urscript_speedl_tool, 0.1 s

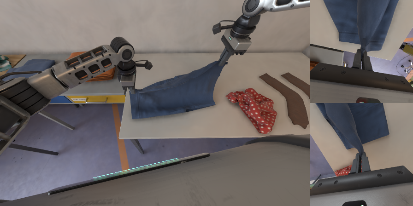R 307 312 425, 0 100 3, -3 -3 100, 5. L -107 407 334, -1 100 0, 3 0 -100, 5. Base. Head -12 57. Camera 1329, 0 84 54, 100 0 0

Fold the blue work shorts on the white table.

speedl(in_tool([0.000, 0.088, 0.082, -0.17, 0.00, -0.08]), a=5) # right
rq_move(250) # right
speedl(in_tool([0.001, -0.049, 0.045, -0.01, 0.00, -0.08]), a=5) # left
rq_move(246) # left
set_base([0.000, 0.000, 0.00])
set_head([0.00, 0.00])
